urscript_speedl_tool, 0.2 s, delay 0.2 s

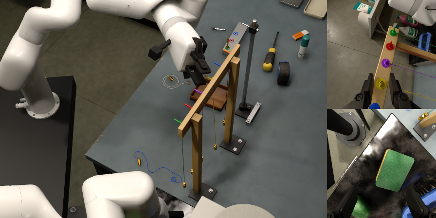R -98 1122 427, 4 100 5, 99 -4 14, 89. L 36 887 743, 35 -3 -94, -28 95 -13, 31. Camera 2092, -5 81 58, 100 6 0

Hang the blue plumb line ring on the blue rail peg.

speedl(in_tool([0.000, 0.000, 0.000, 0.00, 0.00, 0.00]), a=5) # right
rq_move(0) # right
speedl(in_tool([0.076, 0.025, -0.101, 0.00, 0.00, 0.00]), a=5) # left
rq_move(165) # left
